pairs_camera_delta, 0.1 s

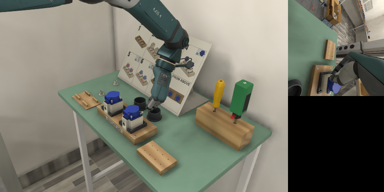R 19 35 856, -40 61 69, -11 71 -69, 0, tips 15 37 124, 16 54 126, 6 44 73. Base. Camera 608, 1 -84 -54

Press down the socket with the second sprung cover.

position x=+9 y=-4 z=-3 rotation rx=+15.5 ry=-14.5 rz=-11.4 grip=+8 thumb thumb_x=+0 thumb_y=-6 thumb_z=+0 index index_x=-1 index_y=+9 index_z=-1 middle middle_x=+0 middle_y=+0 middle_z=+1 | base forward=+0 left=+0 turn_left=+0.0
